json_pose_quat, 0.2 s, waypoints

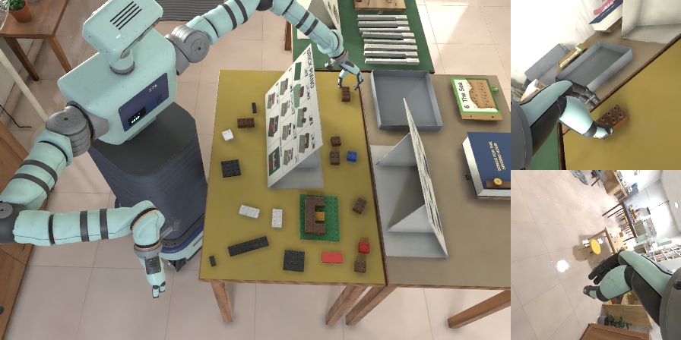R 514 -346 964, -11 -18 -98, 84 -54 0, 13, tips 13 27 105, 17 52 105, 3 52 105. L 469 658 833, 12 -17 -98, -82 -58 0, 45, tips 13 -11 104, 18 -68 105, 3 -68 105. Base. Camera 893 -406 2014, -33 40 -86, 77 64 0
{"right": {"position": [0.514, -0.346, 0.964], "rotation": [0.053, 0.873, 0.476, -0.091], "gripper": 0.013, "thumb": [0.013, 0.027, 0.105], "index": [0.017, 0.052, 0.105], "middle": [0.003, 0.052, 0.105]}, "left": {"position": [0.469, 0.658, 0.833], "rotation": [0.047, 0.883, -0.458, 0.091], "gripper": 0.045, "thumb": [0.013, -0.011, 0.104], "index": [0.018, -0.068, 0.105], "middle": [0.003, -0.068, 0.105]}, "base": [0.000, 0.000, 0.000]}

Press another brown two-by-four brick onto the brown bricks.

{"right": {"position": [0.514, -0.347, 0.963], "rotation": [0.048, 0.874, 0.476, -0.086], "gripper": 0.012}, "left": {"position": [0.469, 0.655, 0.807], "rotation": [0.049, 0.889, -0.446, 0.095], "gripper": 0.036, "thumb": [0.013, -0.016, 0.104], "index": [0.018, -0.063, 0.105], "middle": [0.003, -0.063, 0.105]}}
